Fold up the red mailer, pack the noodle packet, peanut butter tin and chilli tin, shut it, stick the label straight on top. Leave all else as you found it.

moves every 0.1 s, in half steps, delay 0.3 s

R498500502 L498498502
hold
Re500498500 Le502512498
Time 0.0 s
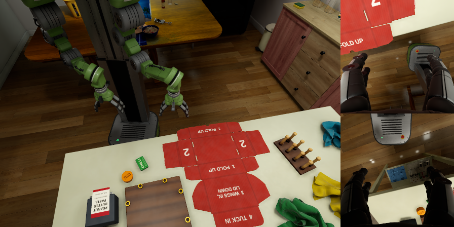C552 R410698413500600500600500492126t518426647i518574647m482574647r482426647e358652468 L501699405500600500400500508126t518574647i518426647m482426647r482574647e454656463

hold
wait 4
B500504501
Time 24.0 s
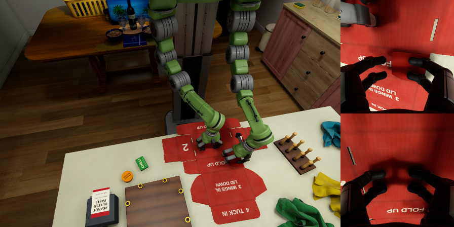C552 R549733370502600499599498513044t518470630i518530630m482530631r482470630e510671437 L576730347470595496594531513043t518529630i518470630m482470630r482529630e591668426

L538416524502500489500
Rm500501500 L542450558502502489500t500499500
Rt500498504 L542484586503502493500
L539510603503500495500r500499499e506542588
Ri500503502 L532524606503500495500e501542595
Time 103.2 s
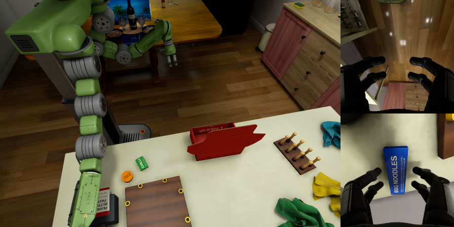C552 R428723242496598478599500483068t519458646i518542647m482542647r482458647e420659332 L502694506521597489496513599046t518531630i518469630m482469630r482531630e421668501

hold
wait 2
Rt500505500i500495500m500495500r500505500
hold
Rt500505500i500495500m500495500r500505500
Rt500505500i500495500m500495500r500505500
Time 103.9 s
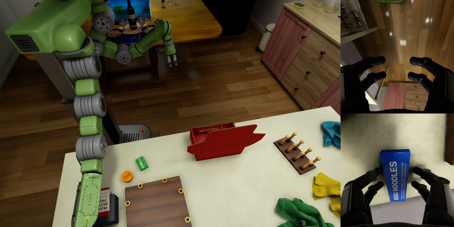C552 R428729242496597478599500483068t519458646i518542646m482542647r482458647e420660332 L502694506521597489496513599046t518531630i518469630m482469630r482531630e421668501

Rt500505500i500495500m500495500r500505500
Rt500505500i500495500m500495500r500505500
Rt500499500i500495500m500495500r500505500
Ri500495500m500499500r500506500
Rt500503499i500497499m500497499r500503499
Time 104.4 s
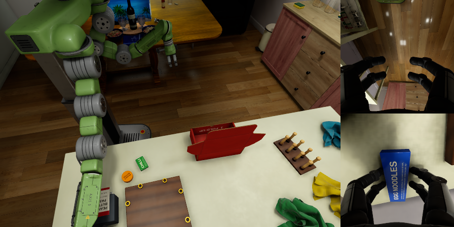C552 R428729242496597478599500483054t519466647i518535647m482535647r482465647e420660332 L502694506521597489496513599046t518531630i518469630m482469630r482531630e421668501

Rt500508499i500493499m500492498r500509498
Rt500511498i500488497m500486497r500514496
Ri500486497m500485497r500515496
R498498502r500514497
hold
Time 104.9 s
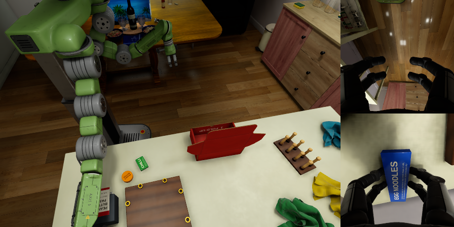C552 R428729242496597478599500483048t519468646i518532646m482532646r482468647e420660332 L502694506521597489496513599046t518531630i518469630m482469630r482531630e421668501

hold
R498482502
R498464502
R498436500
R498416502498498498500
R501406504
R505412515500496500500
R515432540500488500500
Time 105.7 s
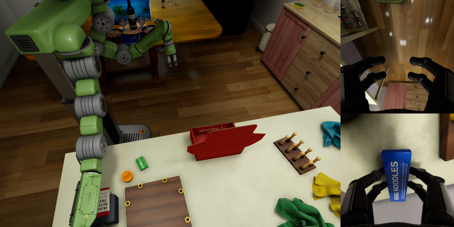C552 R428723242496597478599500483047t519469646i518531646m482531646r482469646e420659333 L502694506521597489496513599046t518531630i518469630m482469630r482531630e421668501

R529454568498478500500
R542476594496470499500
R548484608494466499500
R549490614494464499500
R549490614496464501500
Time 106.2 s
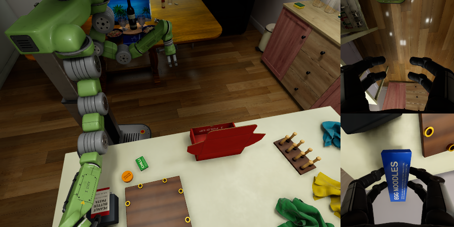C552 R431704249499597476600499492047t519469646i518531646m482531646r482469646e420661339 L502694506521597489496512599046t518531630i518469630m482469630r482531630e421668501

R549492614496462501500
R549492614496462499500
R549492614496464499500
R549490614496464499500e490512587
R549490616496462499500
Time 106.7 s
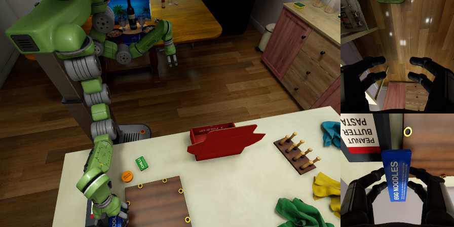C552 R444701277507595471597500523047t519469646i518531646m482531646r482469646e421674362 L502694506521597489496513599046t518531630i518469630m482469630r482531630e421668501

R549490614496462499500
R551494613498462498500
R551494611498458498500
R551498611498454500500
R553500613498450500500
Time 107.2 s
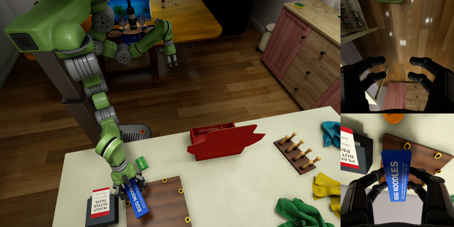C552 R457699305518594470585501553047t519469646i518531646m482531646r482469646e418679385 L502695506521597489496513599046t518531630i518469630m482469630r482531630e421668501

R553502611500450500500
R551502611500448500500
R551502611500446500500
R553502611500446500500
R554502609500448502500
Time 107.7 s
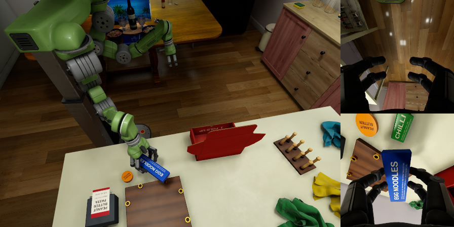C552 R471698334528593477558503582047t519469646i518531646m482531646r482469646e411680399 L502695506521597489496513599046t518531630i518469630m482469630r482531630e421668501

R558502604500450502500
R567504588502456502500
R578504570502464502500
R597504545503474504500
R611504524503482504500
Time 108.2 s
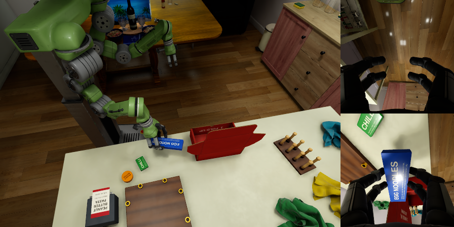C552 R486699362534594490516505599047t519469646i518531646m482531646r482469646e407680402 L502695506521597488496513599046t518531630i518469630m482469630r482531630e421668501

R621504511503488506500
R622504504503492506500
R622504504503492506500
R622504504503492504500
R622502504503492504500
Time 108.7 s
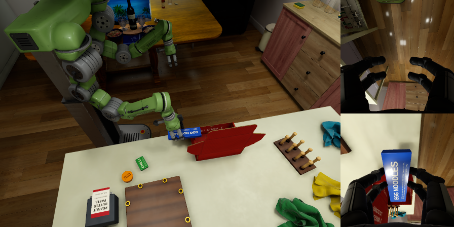C552 R511701372530595499494503600047t519469646i518531646m482531646r482469646e427678394 L502695506521597488496513599046t518531630i518469630m482469630r482531630e421668501

R618504503501492504500
R604514501501492504500
R585528500500494502500
R554548497
R528562495500498498500
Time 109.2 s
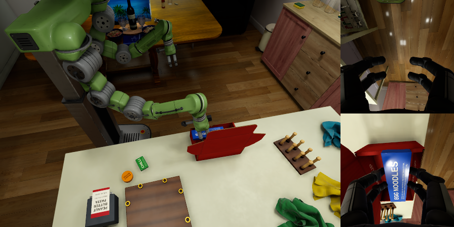C552 R542703373524597503487500599047t519469646i518531646m482531646r482469646e456668389 L502694506521597489496513599046t518531630i518469630m482469630r482531630e421668501

R509570492
R503566493
R497554496
R498540498
R498532500
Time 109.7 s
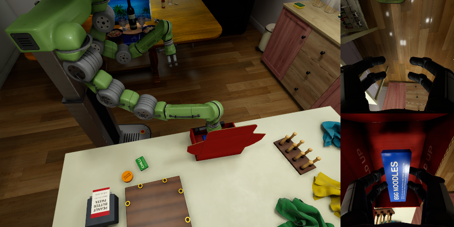C552 R555716372521598504484500599047t519469646i518531646m482531646r482469646e467665387 L502695506521597488496513599046t518531630i518469630m482469630r482531630e421668501

R498528500
R498516502
R498506500
hold
hold
